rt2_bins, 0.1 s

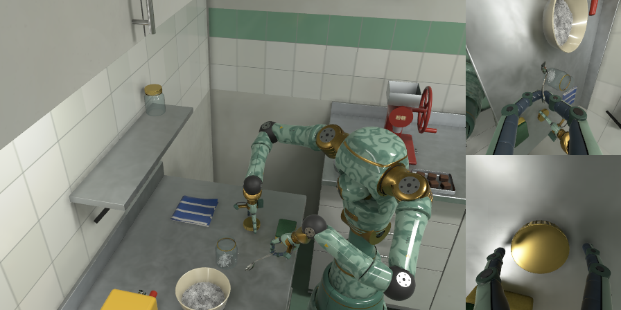R 302 -265 13, 0 0 -100, -33 -94 0, 83, tips 0 -49 96, 0 49 97. L 415 22 168, 39 -50 -77, 48 -61 63, 0, tips 0 4 96, 0 -5 97. Camera 991 763 1118, -43 -72 -55, -86 52 -1

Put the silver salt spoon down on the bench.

0 128 128 128 128 128 128 0 128 128 128 128 128 128 127 138 116 122 123 128 255 128 128 128 128 128 128
